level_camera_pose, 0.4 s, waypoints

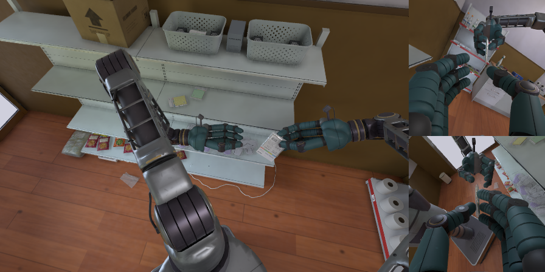R 350 760 477, -88 47 9, 34 48 81, 7, tips 0 -16 231, 37 12 234, 0 19 234, -37 16 234. L 154 832 533, 99 -10 -14, -17 -52 -84, 42, tips 0 40 231, 37 -30 234, 0 -31 234, -37 -30 234. Camera 1024, 0 83 56, 100 0 0
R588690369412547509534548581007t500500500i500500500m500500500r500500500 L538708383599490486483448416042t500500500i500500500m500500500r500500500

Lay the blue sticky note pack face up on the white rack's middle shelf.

R592697377426563524547523585000t500506498i500497499m500495498r500496499 L535709385599490487483448416036t500493500
